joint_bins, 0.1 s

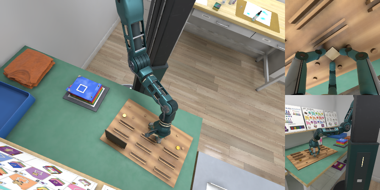R joints -110 19 70 -28 -59 -132, -39 445 25, 0 -1 -100, -32 -95 1, 43, tips 0 -30 152, 26 15 152, -25 14 153. Torso joints 836. Base. Camera 215 558 863, -25 -39 -89, -95 26 15

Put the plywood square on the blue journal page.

128 128 128 128 128 128 59 128 129 128 127 127 128 129 127 128 128 128 128 128
